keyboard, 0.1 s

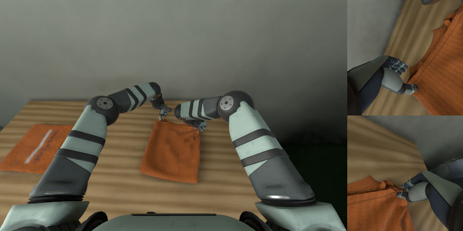R 145 652 411, -4 100 -3, 88 5 47, 0, tips 13 30 105, 18 43 106, 3 42 107, -11 38 102. L -67 623 470, -12 94 -32, -34 -35 -87, 48, tips 12 -9 104, 18 -70 105, 3 -70 105, -11 -70 102. Base. Head 0 52. Camera 688, 0 79 61, 100 0 0

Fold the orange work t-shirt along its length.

R> d3 w2
